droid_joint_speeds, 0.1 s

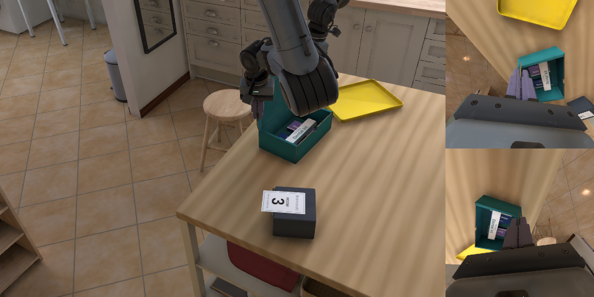R joints 33 18 -127 114 -37 -68 57, -18 -44 174, -4 13 -99, -96 -29 0, 6. L joints 28 64 -112 123 -19 -47 -19, 53 244 174, -10 -10 -99, 72 -70 0, 6. Torso joints 786. Base. Camera 378 -992 904, -37 67 -64, 90 44 -7

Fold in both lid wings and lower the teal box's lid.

[0.10, -0.14, 0.14, -0.07, -0.57, 0.23, -0.23, 0.95, 0.20, -0.25, 0.04, -0.03, -0.66, -0.13, -0.04, 0.96, -0.002, 0.000, 0.000, 0.00]
